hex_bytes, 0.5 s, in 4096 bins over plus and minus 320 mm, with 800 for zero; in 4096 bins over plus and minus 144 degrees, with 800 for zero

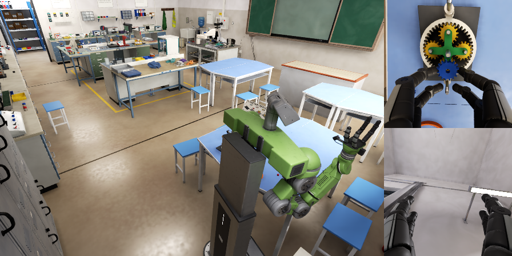R 749 470 803, -5 -99 -11, -89 9 -46, 126, tips 18 -74 147, 18 74 147, -18 74 147, -18 -74 147. L 383 1155 1597, 0 100 0, 77 0 64, 38, tips 18 26 147, 18 -28 146, -18 -17 144, -18 17 144. Base. Camera 1233, 0 51 86, 100 0 0

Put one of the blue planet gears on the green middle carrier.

8008008008008008000008008008008008008008008008008008008007FD7FF859800800800D1D800800800800800800800800800800800800800800800
